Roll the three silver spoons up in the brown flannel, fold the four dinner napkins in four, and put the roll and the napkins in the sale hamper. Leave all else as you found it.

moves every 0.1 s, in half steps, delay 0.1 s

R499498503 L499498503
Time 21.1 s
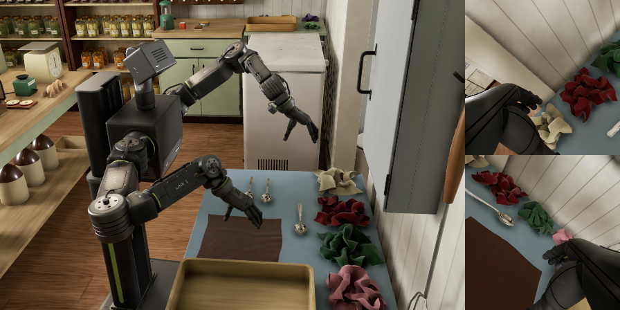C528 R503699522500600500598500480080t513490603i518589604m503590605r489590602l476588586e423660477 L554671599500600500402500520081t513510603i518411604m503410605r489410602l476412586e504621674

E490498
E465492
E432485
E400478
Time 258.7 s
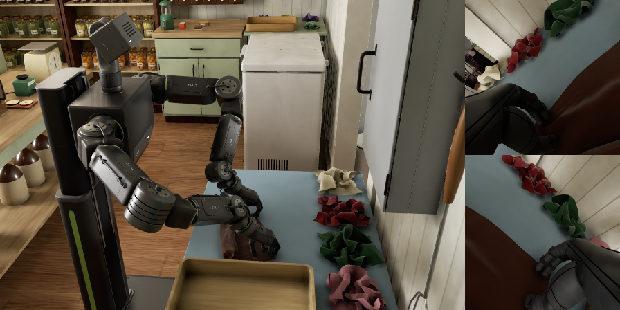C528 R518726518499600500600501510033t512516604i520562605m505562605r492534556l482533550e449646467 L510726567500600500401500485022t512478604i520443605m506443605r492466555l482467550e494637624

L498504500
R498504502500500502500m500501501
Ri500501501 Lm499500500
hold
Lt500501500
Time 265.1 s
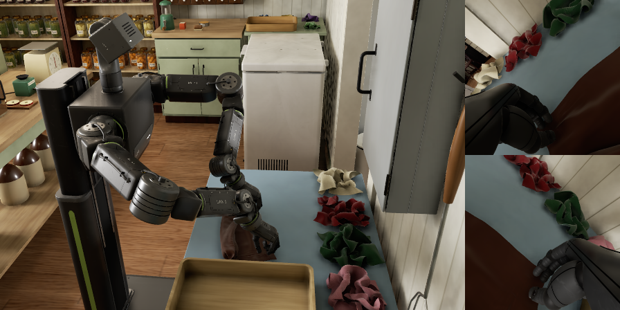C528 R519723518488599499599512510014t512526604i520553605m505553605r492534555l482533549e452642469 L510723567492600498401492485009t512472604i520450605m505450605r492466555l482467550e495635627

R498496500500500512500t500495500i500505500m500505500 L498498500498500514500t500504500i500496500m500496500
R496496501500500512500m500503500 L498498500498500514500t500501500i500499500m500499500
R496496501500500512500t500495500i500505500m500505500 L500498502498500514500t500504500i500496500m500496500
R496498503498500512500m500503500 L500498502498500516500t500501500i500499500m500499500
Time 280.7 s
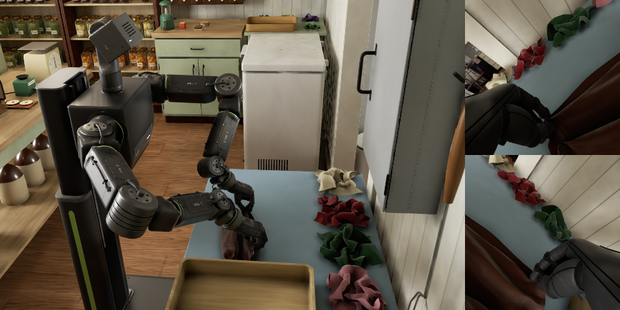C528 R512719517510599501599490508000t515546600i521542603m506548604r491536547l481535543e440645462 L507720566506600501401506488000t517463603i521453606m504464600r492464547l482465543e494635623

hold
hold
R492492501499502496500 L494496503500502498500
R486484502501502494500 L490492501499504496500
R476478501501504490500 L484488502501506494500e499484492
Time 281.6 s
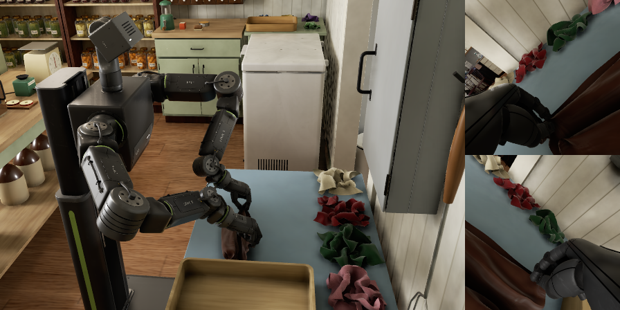C528 R508715517517599501598483506000t515546600i521542603m506548604r491536547l481535543e436645459 L504718565510599501401510492000t517463603i521453606m504464600r492464547l482465543e494632621

R458492501502504484500 L474496501501506494500e492480471
R456496502500504484500 L472498502499506494500e492480471
R454500502500504484500 L472500502499506494500e492484471
R454500500500504484500 L472498502499508496500e490482469
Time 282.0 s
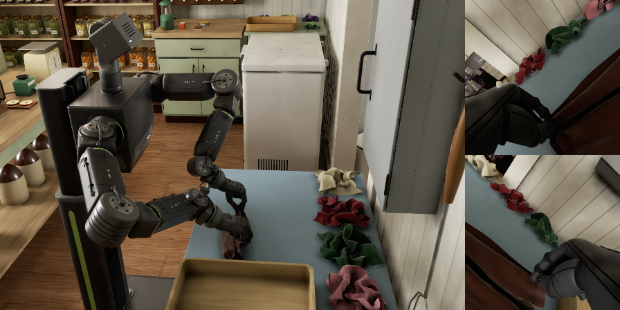C528 R502714517525597501597474503000t514545600i521542603m505547604r491536547l481535543e430647457 L500718565514599501401514496000t517463603i521453606m504464600r492464547l482465543e493629617

R456502500500504486500 L474500501e490486471
R456504502500504486500 L474504501500506498500e490486471
R458508501500504486500 L476506501500506498500e490490471
R458514501500504486500 L476508501499506496500e490492469
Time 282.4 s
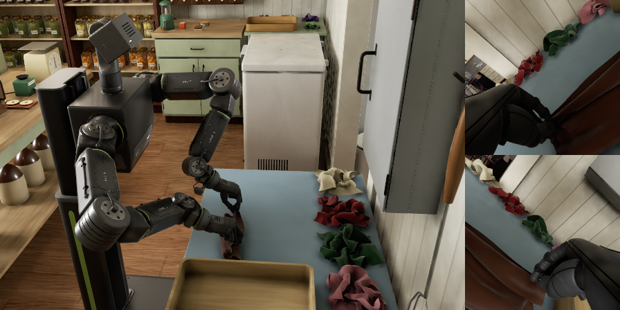C528 R495714516533594500594467501000t514545600i521542603m505547604r491536547l481535543e425649456 L496718565516599500401516499000t517462603i521453606m504464600r492464547l482465543e492626613

R460518503500502488500 L476510501e490496469
R464520503501502490500 L478510501502504498500
R472518502501502492500t502515491 L482510500
R480512503
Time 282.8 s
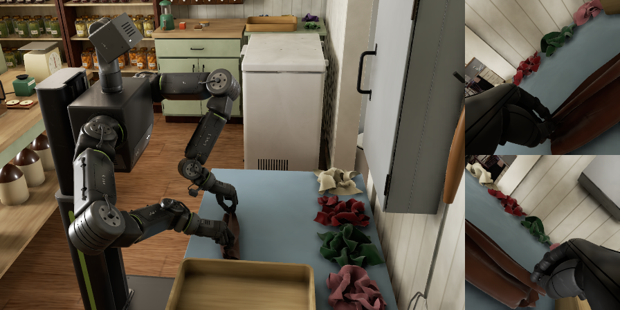C528 R490717516539592500592461500000t514545600i521542603m505547605r491536547l481535543e422651455 L493720565517599500401517502000t517462603i521453606m504464600r492464547l482465543e490625608

L494504501500502500500
R494502503
hold
hold
R494500501 L494500503e497500494
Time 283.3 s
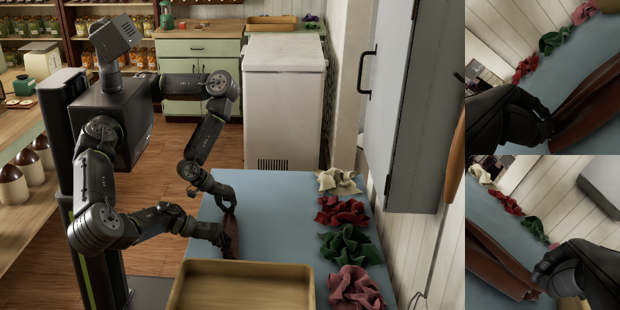C528 R488718517541591500591459499000t514545600i521542603m505547605r491536547l481535543e421652456 L492720565517599500402517503000t517462603i521453606m504464600r492464547l482465543e490626607

R490504501 L490502503498500498500e494498487
R484506500498500498500 L486504502e491496479
R480508501 L482506502e491496477
R478508501 L480506503e491500479
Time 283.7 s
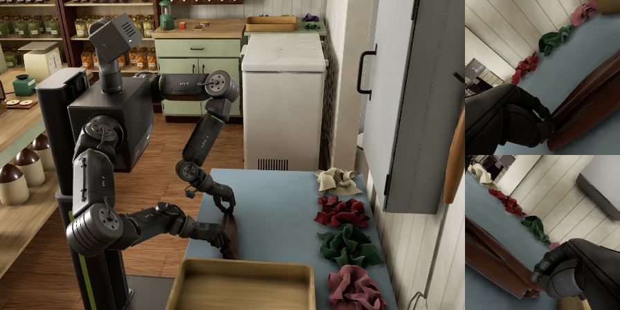C528 R487719516541591500591459499000t514545600i521542603m505547605r491536547l481535543e420653455 L491721565518598499402518503000t517462603i521453606m504464600r492464547l482465543e489626606

R478508501i496492497 L480506503t499477488e491498479
R482506502t501509495i497495498m499490495r500499501l500500501 L482506502t498483492i497513495m500499501r500501501l500500501e491500481
R484506502500498500500t499495501i499501500m500497498r500498505l500499502 L482504502t496497499i498505498m501492504r500502505l500501503e491498481
R486506502t499485504i501506501m501502500r500499505l501498506 L484504502t495507501i499499499m501487505l501502506e491498481
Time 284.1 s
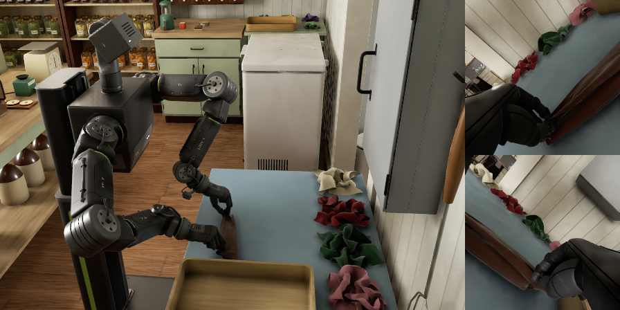C528 R484720516541591499591459499000t514545600i520542604m504547604r492536548l481535543e419653455 L488722565518598499402518503000t517462603i522452606m504464600r492465547l482465543e488626603

R488504502t499483505i500506502m501502501r500499504l501499504 L484502502t495508502m501488505l500501504e492496483
R490504501t499479505i500507501m501505501 L486502502500502500500t495512502i499497500m501486504r500500502e492496485
R490504501i499504501r500500502l500500501 L484500502t498507501i499497500m500493501r500500502l500500501e492500487
R490504501t500494500i500505500m500504500r500500502l500500501 L484500502t500505500i500496500m500496500l500500501e492496485
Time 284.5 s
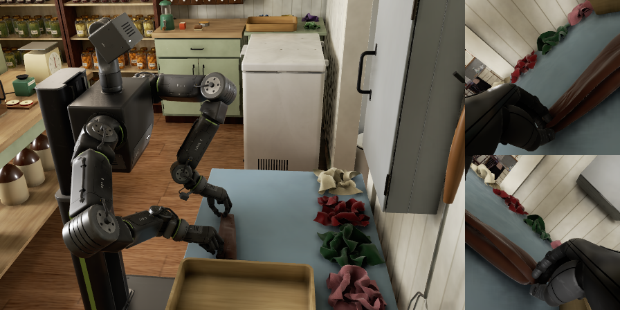C528 R482721516541591500591459500009t513528605i520549605m505550605r492534553l482534548e418653455 L486723565518598499402518503009t512471605i520450605m506449606r492466552l482467548e487625600

R488506502t500499500i500503500 L484502502500502500500r500500502l500500501
R486506502t500501500i500502500r500500502l500500501 L484502502r500500502l500500501
R484508502500500502500 L482504502500504502500
R482508502501500504500 L482504502
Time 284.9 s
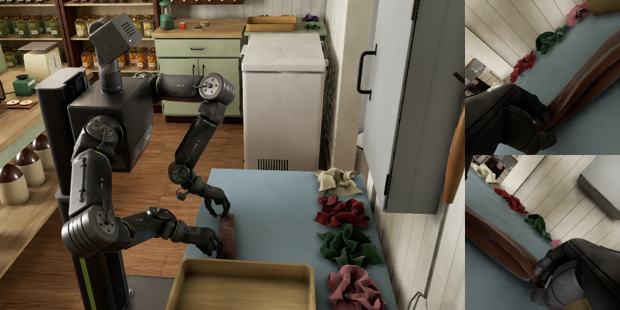C528 R481722516541591500591459500016t513525605i520553605m505553605r492534555l482534549e418654455 L484723565518598499402518504015t513474604i520447605m505447605r492466555l482467549e486625598

R482508502499500506500 L482506502501504504500l501500501
R480508503499500506500 L482506502501504504500
R480508503499500508500 L482506502499504506500
R480506501499500508500 L482504502499504506500
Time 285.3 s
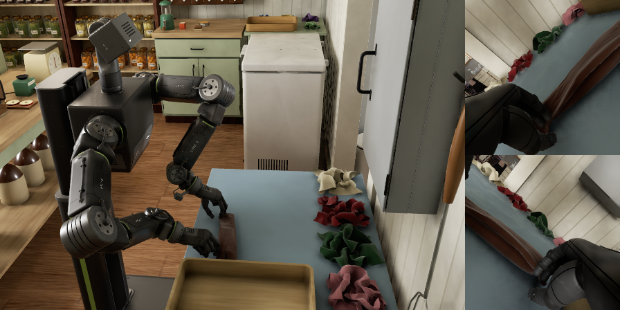C528 R478723516538592500592462500015t513525605i520553605m505553605r492534556l482534549e417654455 L481724565516599499401516506015t513474604i520447605m505447605r492466555l482467550e486626597

R480504501501500508500 L482504502499502506500
R480502503501500508500 L482502502501502506500e505506507
R480500503501500508500 L482500502501504506500e508510513
R480498503 L482498502501504506500e508506513
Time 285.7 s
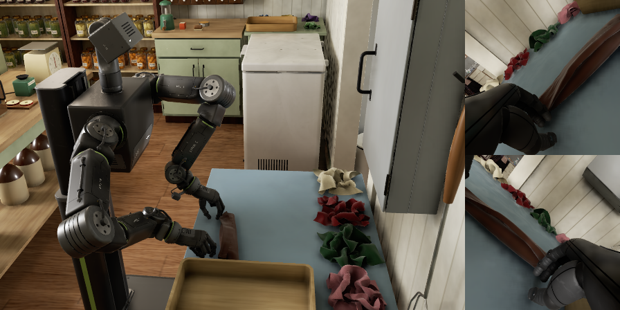C528 R475724516535594500594465500015t513525605i520553605m505553605r492534556l482534549e416653455 L479725565513599499401513507015t513474604i520447605m505447605r492466555l482467550e486627598

R484498502499500506500 L484498502501504506500e508504513
R488498502
hold
hold
